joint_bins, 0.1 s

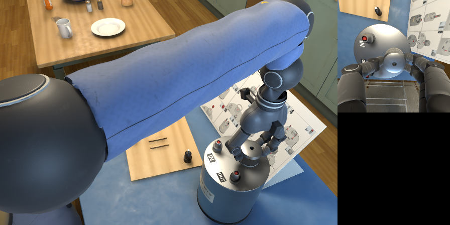R joints 104 30 -110 69 -83 15 118, 945 -291 251, 0 0 -100, 98 18 0, 47, tips 0 -35 176, 15 35 177, -15 34 177. Torso joints 785. Base. Camera 651 -658 845, 13 67 -73, 98 -19 0

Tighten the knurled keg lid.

127 128 129 128 127 127 138 55 128 128 128 128 128 128 128 128 128 128 128 128 128
